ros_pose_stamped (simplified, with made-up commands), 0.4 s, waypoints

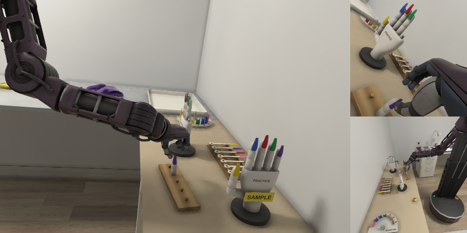R 67 -623 94, 28 -22 -93, 74 -57 36, 31, tips 13 17 105, 20 61 106, 5 61 105, -8 34 56, -18 33 50. Base. Camera -592 -642 424, 94 5 -33, 9 -99 12
pose: {position: {x: 0.0673, y: -0.6228, z: 0.0940}, orientation: {x: 0.883, y: 0.433, z: 0.079, w: 0.163}}
gripper: {position: 0.0310}
thumb: {thumb_x: 0.0128, thumb_y: 0.0174, thumb_z: 0.1045}
index: {index_x: 0.0201, index_y: 0.0609, index_z: 0.1057}
middle: {middle_x: 0.0052, middle_y: 0.0612, middle_z: 0.1051}
ring: {ring_x: -0.0084, ring_y: 0.0339, ring_z: 0.0555}
little: {little_x: -0.0176, little_y: 0.0330, little_z: 0.0502}
base: {forward: 0.0000, left: 0.0000, turn_left: 0.000}

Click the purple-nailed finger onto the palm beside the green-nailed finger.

pose: {position: {x: 0.0688, y: -0.6238, z: 0.0580}, orientation: {x: 0.884, y: 0.432, z: 0.078, w: 0.162}}
gripper: {position: 0.0311}
thumb: {thumb_x: 0.0130, thumb_y: 0.0175, thumb_z: 0.1045}
middle: {middle_x: 0.0047, middle_y: 0.0620, middle_z: 0.1051}
ring: {ring_x: -0.0084, ring_y: 0.0339, ring_z: 0.0551}
little: {little_x: -0.0174, little_y: 0.0330, little_z: 0.0503}
base: {forward: 0.0000, left: 0.0001, turn_left: 0.000}
